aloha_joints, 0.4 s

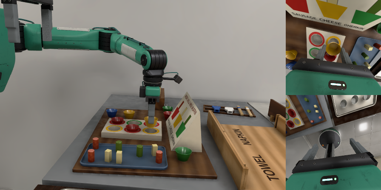R joints 117 44 -84 116 -61 103 -103, 444 -170 366, 0 0 -100, 0 -100 0, 110. L joints 90 30 -97 81 91 -82 61, 677 157 85, 0 -1 -100, 17 -99 1, 49. Torso joints 646. Base. Camera 787 -683 386, -16 95 -25, 98 18 4
[1.568, 0.522, -1.697, 1.416, 1.590, -1.436, 1.059, 0.45, 2.040, 0.770, -1.463, 2.028, -1.067, 1.797, -1.806, 1.00, 0.646, 0.000, 0.000, 0.000]

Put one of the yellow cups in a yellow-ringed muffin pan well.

[1.535, 0.515, -1.702, 1.397, 1.568, -1.411, 1.049, 0.42, 2.040, 0.770, -1.463, 2.027, -1.068, 1.797, -1.807, 1.00, 0.646, 0.000, 0.000, 0.000]
